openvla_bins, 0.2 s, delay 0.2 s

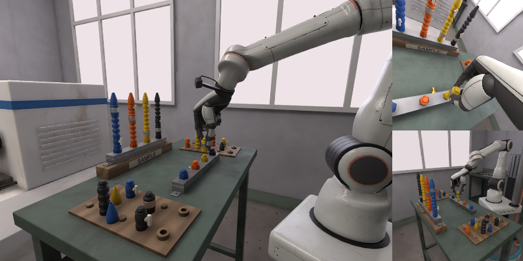R 32 39 706, -1 98 20, -45 -18 87, 11, tips 21 43 176, 22 85 178, 10 64 89, -14 60 79, -31 60 72. Base. Camera 1108, 1 -98 -20

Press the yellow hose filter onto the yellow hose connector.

128 132 129 128 128 128 0 128 128 128 128 128 128 128 128 128 128 128 128 128 128 128 128 128 128
